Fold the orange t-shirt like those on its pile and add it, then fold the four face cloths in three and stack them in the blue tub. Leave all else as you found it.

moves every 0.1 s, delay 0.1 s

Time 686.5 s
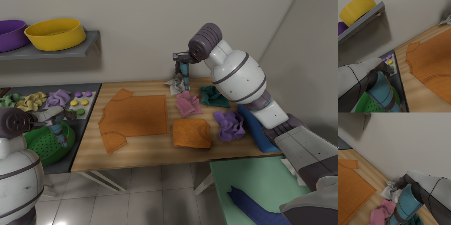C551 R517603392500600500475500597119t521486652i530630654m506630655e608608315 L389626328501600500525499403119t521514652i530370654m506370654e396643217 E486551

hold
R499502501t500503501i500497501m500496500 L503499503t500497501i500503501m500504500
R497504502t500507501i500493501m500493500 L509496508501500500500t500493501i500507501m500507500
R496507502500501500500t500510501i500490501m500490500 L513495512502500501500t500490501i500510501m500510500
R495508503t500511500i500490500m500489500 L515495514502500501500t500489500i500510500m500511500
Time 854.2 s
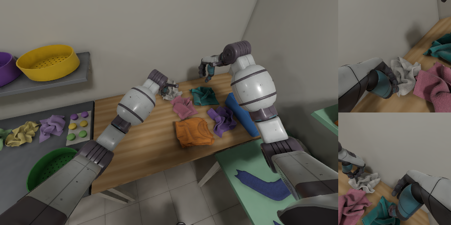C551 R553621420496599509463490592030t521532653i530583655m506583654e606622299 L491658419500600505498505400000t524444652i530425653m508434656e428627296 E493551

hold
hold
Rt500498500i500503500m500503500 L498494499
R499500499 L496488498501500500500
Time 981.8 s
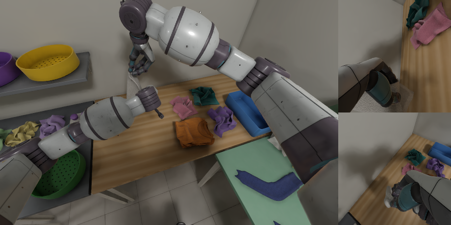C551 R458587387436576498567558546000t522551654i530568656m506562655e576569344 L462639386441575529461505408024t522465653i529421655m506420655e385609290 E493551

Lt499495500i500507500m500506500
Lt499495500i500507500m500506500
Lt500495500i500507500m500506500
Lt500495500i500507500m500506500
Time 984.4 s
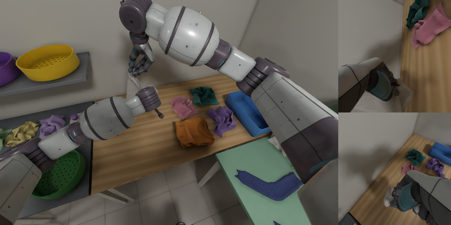C551 R458587387436576498567558546000t522551654i530568656m506562655e576569344 L462639386441575529461505408000t521453654i530437655m505439654e385609290 E493551

R500500500501498499500 L500500497500500499500
R500500500502496498500 L500499495500501498500
R501499500502495497500 L500499494500501497500
R501499500502495497500 L499499493499500497500
R501500501502494497500 L499499492499500497500
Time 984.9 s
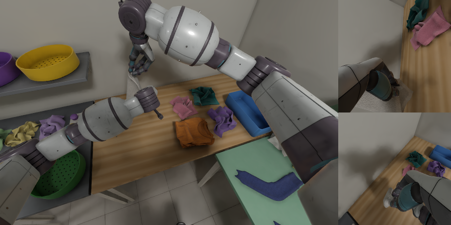C551 R459587387438579496566555551000t522551654i530568656m506562655e577567344 L462638384444577529460506408000t521453654i530437655m505439654e383610288 E493551

R501501501503494497500 L499497492499500497500
R502500501503493496500 L498496492499501496500
R502499501504492496500 L498496491499501495500
R501499501504491495500 L497496489498501495500
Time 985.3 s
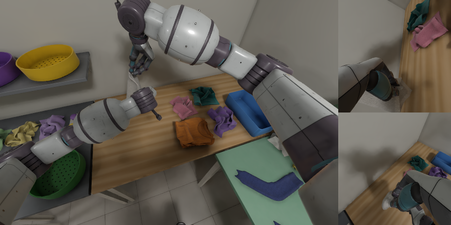C551 R459587387443582493564549559000t522551654i530568656m506562655e577565344 L461637380448580529460507409000t521453654i530437655m505439654e380610285 E493551

R501500500504490495500 L496495489498501494500
R502501500505489494500 L495493489498501494500
R503501501505489494500 L493493489498500494500
R503500501505488494500e504488501 L492492490499501493500
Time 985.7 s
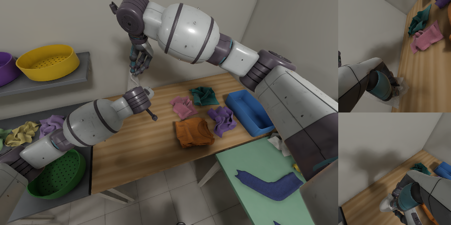C551 R460588388451587491557540572000t522551654i530568656m506562655e578562345 L460635376455585527459508409000t521453654i530437655m505439654e375609280 E493551

R503501500506487494500 L490492491498501492500
R503501500508487494500 L488490492498501492500
R503503499509486496500 L487490493498500491500e480489486
R504502499510485497500 L485488494498500490500e479488485
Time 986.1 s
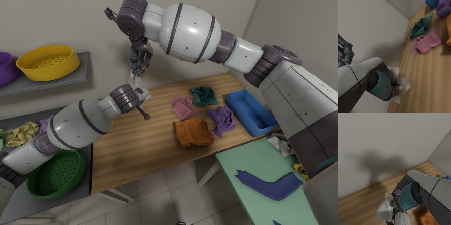C551 R462589388461592492546527585000t522551654i530568656m506562655e581559345 L456632372465590526459510409000t521453654i530437655m505439654e367606274 E493551

R505504499511485498500 L484486494497500490500
R505504499511485499500 L484485494497501490500
R505505499511485499500 L484484494498501490500
R504506499510486499500e519500493 L483485494498500491500
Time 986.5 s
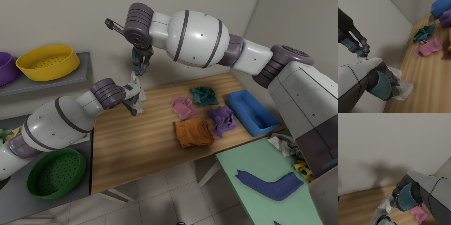C551 R464590388465594498526512596000t522551654i530568656m506562655e589560343 L450625369479595523460513409000t521453654i530436655m505439654e359601267 E493551

R504506498510487499500 L483486494498500491500
R504505498509488499500 L483484495498500492500
R505507499508489499500 L484486495498500493500
R504506499507490499500 L486486496498500493500
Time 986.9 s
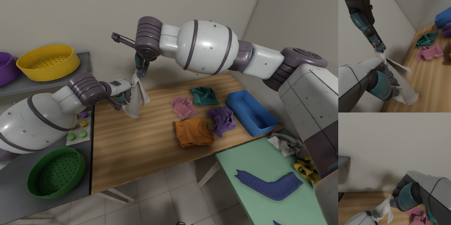C551 R466593388467594505507498600000t522551654i530568656m506562655e596561340 L444620367491597520462515409000t521453654i530436655m505439654e352595260 E493551

R504506499507490499500 L487487496498500493500
R503506499506491499500 L487488497499500494500
R503505499506492499500 L488489497499500495500
R503504499505493500500 L489490498499500496500
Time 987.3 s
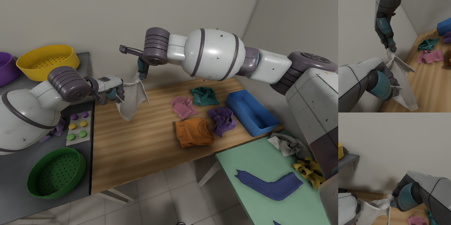C551 R467595387468594510494488599000t522551654i530568656m506561655e601562338 L439614365500598519463517408000t521452654i530436655m505439654e347590254 E493551

R503504499504494500500 L490491498499500496500
R503504499504495500500 L491491498499500496500
R502503499504495500500e508498497 L492492498499500496500
L494496499
